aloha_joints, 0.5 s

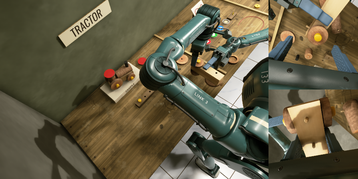R joints 27 54 -57 125 -40 28 1, 317 -11 140, 3 100 -1, -1 -1 -100, 47. L joints 116 14 -100 103 -67 82 -76, 373 -9 210, 1 -1 -100, -32 95 -1, 89. Torso joints 347. Base. Camera 140 469 827, 45 -24 -86, -68 -72 -16
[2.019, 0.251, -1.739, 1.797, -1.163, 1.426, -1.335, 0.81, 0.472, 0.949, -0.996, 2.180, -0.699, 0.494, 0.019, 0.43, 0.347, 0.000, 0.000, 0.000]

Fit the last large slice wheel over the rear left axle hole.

[1.957, 0.100, -1.791, 1.402, -1.162, 1.466, -1.242, 0.85, 0.472, 0.949, -0.996, 2.180, -0.698, 0.494, 0.020, 0.34, 0.347, 0.000, 0.000, 0.000]
